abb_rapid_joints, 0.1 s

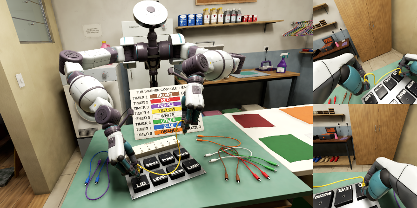R joints 110 40 -119 80 56 -22 98, 914 -175 72, 14 51 -85, 96 -28 0, 0, tips 20 43 152, 25 69 155, 9 56 79. L joints 97 32 -76 87 55 -65 62, 872 32 218, 1 -24 -97, -100 0 -1, 0, tips 24 -44 153, 26 -71 155, 9 -56 79. Torso joints 509. Base. Camera 1442 -127 536, -93 8 -35, 11 99 -7
T_ROB_R: MoveAbsJ [110.2,39.5,-118.9,80.0,55.6,-22.1,98.4], vmax, fine, tool0;
T_ROB_R: g_MoveTo 0.0;
T_ROB_R: Set_thumb [19.8,43.5,152.1];
T_ROB_R: Set_index [25.0,68.9,155.3];
T_ROB_R: Set_middle [8.9,56.2,78.8];
T_ROB_L: MoveAbsJ [96.8,32.1,-75.6,87.3,55.1,-65.3,61.6], vmax, fine, tool0;
T_ROB_L: g_MoveTo 0.0;
T_ROB_L: Set_thumb [24.0,-44.2,153.3];
T_ROB_L: Set_index [26.3,-71.0,155.0];
T_ROB_L: Set_middle [8.9,-55.9,78.6];
Set_torso [508.8];
Set_base [0.0,0.0,0.0];

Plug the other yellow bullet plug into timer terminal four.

T_ROB_R: MoveAbsJ [110.5,39.0,-119.6,79.3,57.5,-21.6,97.2], vmax, fine, tool0;
T_ROB_R: Set_thumb [29.8,73.5,139.1];
T_ROB_R: Set_index [30.0,39.9,141.3];
T_ROB_R: Set_middle [8.9,56.1,78.9];
T_ROB_L: Set_thumb [27.9,-65.4,146.2];
T_ROB_L: Set_index [28.3,-50.4,146.4];
T_ROB_L: Set_middle [8.9,-56.0,78.5];
